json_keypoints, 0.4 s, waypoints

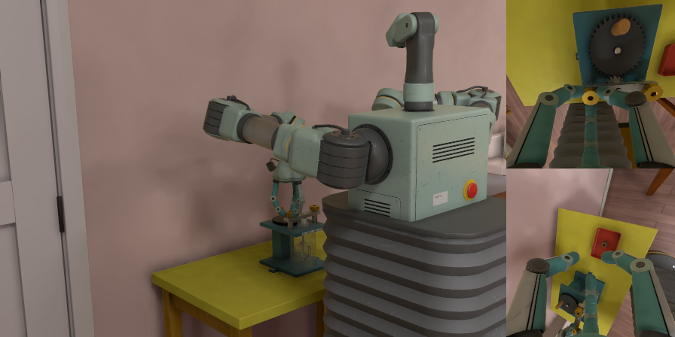R 453 -342 248, 39 -12 -91, -86 30 -40, 39, tips 0 -28 147, 24 13 146, -24 14 146. L 475 -35 180, 0 0 -100, 42 -91 0, 21, tips 0 19 147, 16 -9 147, -16 -9 147. Base. Camera -829 1146 661, 76 -62 -20, -63 -77 -3
{"right": {"points": [406.4, -327.8, 357.6, 478.5, -350.8, 259.8, 427.1, -332.9, 235.9], "thumb": [0.0, -27.8, 146.7], "index": [24.3, 13.5, 146.1], "middle": [-23.7, 14.2, 146.3]}, "left": {"points": [474.5, -35.0, 300.4, 483.4, -53.7, 180.4, 465.9, -16.1, 180.4], "thumb": [0.0, 18.8, 146.5], "index": [16.4, -9.2, 146.8], "middle": [-16.4, -8.7, 146.7]}, "base": [0.0, 0.0, 0.000]}

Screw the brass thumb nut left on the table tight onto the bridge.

{"right": {"points": [406.4, -327.8, 357.6, 478.4, -350.8, 259.8, 427.0, -332.9, 235.8], "thumb": [0.0, -27.9, 146.7], "index": [24.4, 13.6, 146.1], "middle": [-23.4, 14.5, 146.3]}, "left": {"points": [474.3, -34.8, 301.0, 472.9, -47.7, 181.0, 475.8, -21.4, 181.0], "thumb": [0.0, 7.7, 141.6], "index": [1.5, -0.2, 138.9], "middle": [-0.9, -0.8, 138.8]}, "base": [0.1, 0.0, 0.000]}
